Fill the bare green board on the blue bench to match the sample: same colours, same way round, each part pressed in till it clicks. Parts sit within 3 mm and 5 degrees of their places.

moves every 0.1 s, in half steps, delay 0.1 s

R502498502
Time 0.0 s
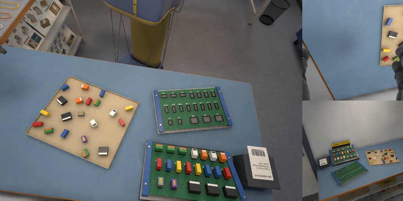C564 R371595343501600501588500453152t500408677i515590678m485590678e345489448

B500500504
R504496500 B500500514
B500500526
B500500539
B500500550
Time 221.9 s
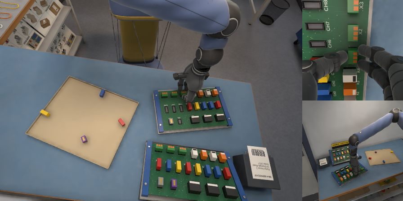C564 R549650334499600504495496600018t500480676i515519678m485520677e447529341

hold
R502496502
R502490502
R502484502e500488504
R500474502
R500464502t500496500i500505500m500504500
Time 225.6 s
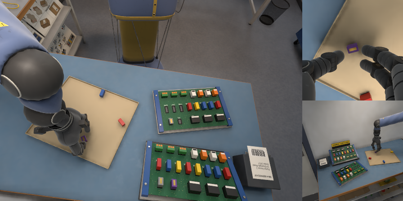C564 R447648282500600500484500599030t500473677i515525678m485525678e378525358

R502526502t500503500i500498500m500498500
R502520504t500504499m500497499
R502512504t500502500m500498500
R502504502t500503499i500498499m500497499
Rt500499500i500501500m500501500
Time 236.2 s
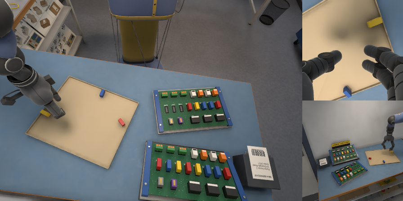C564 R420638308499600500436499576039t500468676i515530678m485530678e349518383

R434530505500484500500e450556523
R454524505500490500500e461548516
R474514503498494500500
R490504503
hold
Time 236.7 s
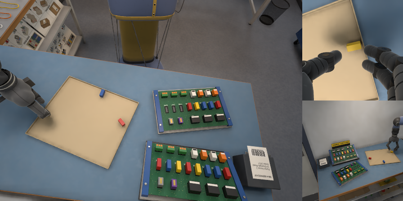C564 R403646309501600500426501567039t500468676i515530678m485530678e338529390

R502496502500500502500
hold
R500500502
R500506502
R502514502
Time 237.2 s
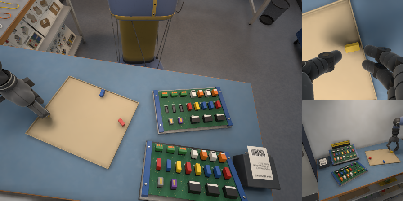C564 R403647309500600500426500567039t500468676i515530678m485530678e338529390

R504522502
R502526502t500503500i500497500m500498500
R502520502i500497499
R502512504i500498500
Rt500503499i500497499m500498500
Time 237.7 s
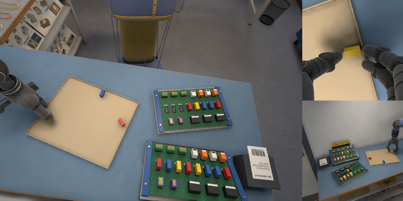C564 R403653309500600500426500567035t500471676i515528678m485528678e338532388

Rt500508498i500493499m500494499
Rt500502500i500499500m500499500
Rt500506499i500495499m500495499
Rt500512496i500490497m500491497
Rt500517493i500486495m500487496
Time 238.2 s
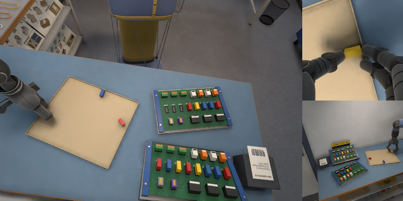C564 R403654309500600500426500567028t500475676i515525678m485525677e338532388

Rt500515494i500486495
R500494502t500515495i500482494m500493498
R500486502t500513496i500480494
R502474502
R502464502t500513495i500478493m500498500
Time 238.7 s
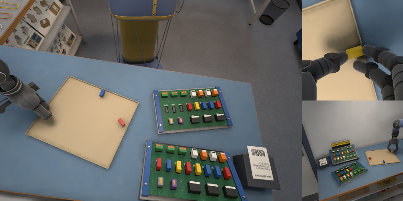C564 R403653309500600500426500567016t500480674i515527678m485511673e338532389

R502462502t500514495m500498500e504484504
R502468504
R502480502
R502492502
hold
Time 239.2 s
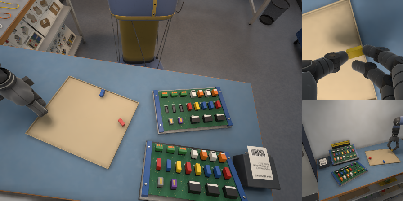C564 R403645309500600500426500567015t500481675i515527678m485509673e338528391

hold
R512490503500496500500
R525482505500490500500
R543474506500482502500
R561470508500474502500i500477493m500499500
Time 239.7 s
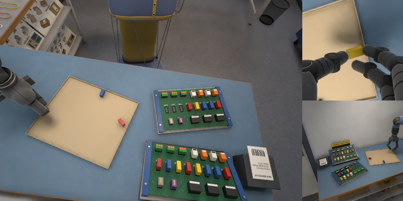C564 R405643309500600500423500564015t500481675i515527678m485509673e339527390

R581468508500468502500e543468469
R591466509500462502500e555464464
R598470510500460502500e558468462
R600478510500460500500t500514495i500476492m500499500e558474462
R602486509500458500500e560478460
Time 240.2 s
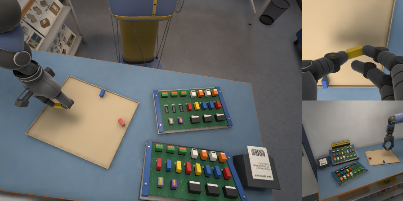C564 R427636311498600500407498536014t500481675i515527679m485508673e352518381

R602492509500458500500e564482459
R602494509500460500500e566484459
R602496509500460500500e566486461
R602498511500460500500e568488463
R600496510498460500500e571490464
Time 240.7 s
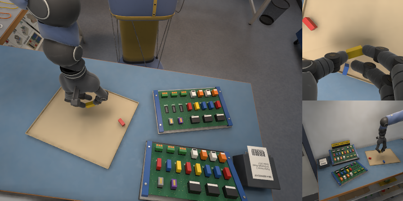C564 R455634313497600499400497497014t500480675i515526679m485507673e372510369

R602496509498458500500e573488466
R602498511500458500500e575490468
R602498509500460500500e574492472
R602496509498460498500e576494474
R600496512498460498500e576494476
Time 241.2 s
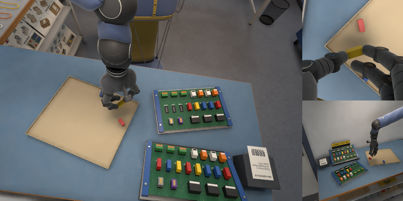C564 R483634314497600497409496458014t500480675i515526679m485507673e395506360

R600496510498460500500e578494478
R602498509498460500500e580498480
R602502511498458498500e579500484
R600506510498458498500e579502486
R598508510498460498500
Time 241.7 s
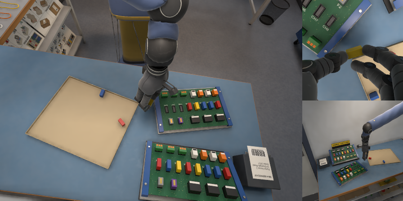C564 R511634316498600495433495426014t500480675i515526679m485507673e419503355

R598514510498460498500
R594518510498460500500
R583518509498466500500
R569518509498472498500
R547514505498480498500
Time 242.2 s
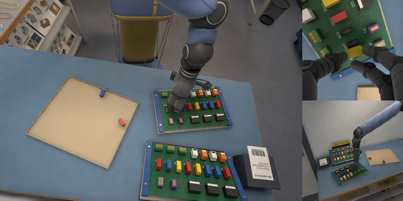C564 R537639318500600493465494407014t500480675i515526679m485507673e442505352

R526508503498488498500
R512502503
R504500504500498498500
hold
Ri500475491
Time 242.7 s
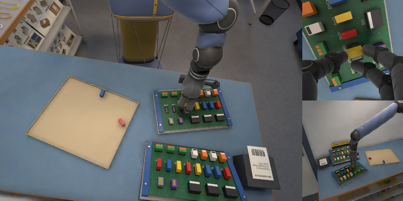C564 R544642319502600493475494403014t500480675i515526679m485507673e447507351

hold
R500508500
R498518500
R498524502
R500526502e509516491
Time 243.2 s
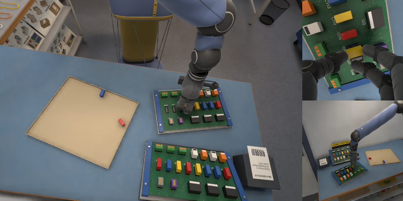C564 R544645319503600493475494403014t500480675i515526678m485507673e447509349

R502524502
R502518504500500500500
R500518504
R500524502
R500524502t500516493i500479494
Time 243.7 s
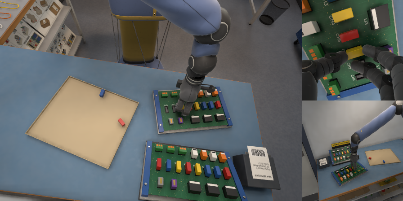C564 R544649319503600493475494403014t500481675i515526678m485507673e448511348

R500518502
R500504500
R500490500
R500488500
hold
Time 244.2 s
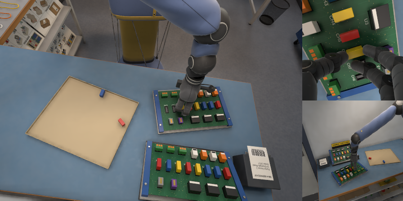C564 R544649319503600493475494403014t500481675i515526679m485507673e448511349

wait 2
R502494502t500509497i500489497
R502496502t500501500i500499500
R500496498t500499500i500501500m500502500
R500498496t500498499i500503499m500503500
Rt500497499i500504499m500505500
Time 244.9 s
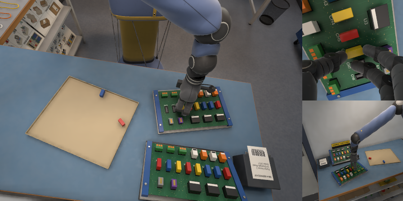C564 R544649318502600493475494403018t500477676i515527679m485508673e448510349

R502498500t500497500m500510502
Rt500496500i500499500m500513503
Rt500495501m500513504
Rm500509503
R500492502t500499501m500506502
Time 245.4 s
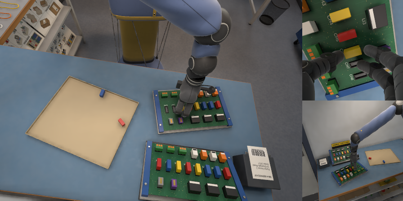C564 R544649318502600493475494403031t500472676i515529678m485521676e448511348

R500484502
R502472504
R500464504t500498500i500502500m500504501
R492460505
R479458506502502502500
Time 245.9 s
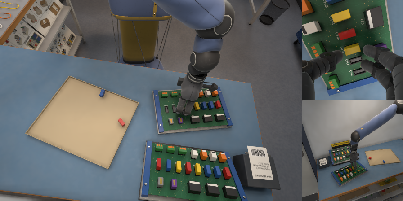C564 R543643318503600493475494403035t500470677i515528678m485527678e447507350

R459458508502504502500m500501500
R439462512502506500500
R417472517502508500500
R403480518502508502500e417484517
R402490520504510502500e417488519
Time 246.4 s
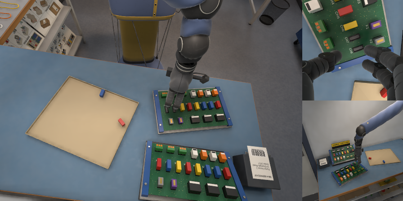C564 R529634320502600494471495405039t500469677i515530678m485530678e432501354

R402494520504510502500e413496517
R402498520502510504500
R400500521502510504500
R400504521504508502500
R399508519504508502500
